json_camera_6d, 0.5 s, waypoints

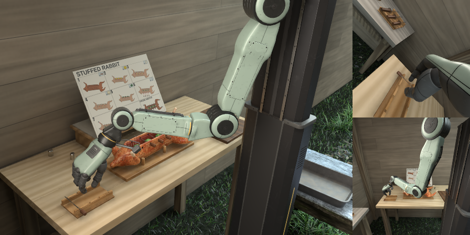R -296 234 1194, -23 79 57, -65 32 -69, 10, tips 19 36 148, 21 77 150, 8 52 90, -14 49 79. Base. Camera 839, 4 -90 -44
{"arm": {"position": [-0.296, 0.234, 1.194], "rotation": [0.728, 0.525, -0.441, -0.647, 0.315, -0.694], "gripper": 0.010, "thumb": [0.019, 0.036, 0.148], "index": [0.021, 0.077, 0.150], "middle": [0.008, 0.052, 0.090], "ring": [-0.014, 0.049, 0.079]}, "base": [0.000, 0.000, 0.000]}

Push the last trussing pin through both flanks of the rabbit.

{"arm": {"position": [-0.315, 0.261, 1.156], "rotation": [0.712, 0.541, -0.447, -0.660, 0.300, -0.689], "gripper": 0.010, "thumb": [0.019, 0.035, 0.148], "index": [0.021, 0.076, 0.150], "middle": [0.008, 0.052, 0.090], "ring": [-0.014, 0.049, 0.079]}, "base": [0.000, 0.000, 0.000]}
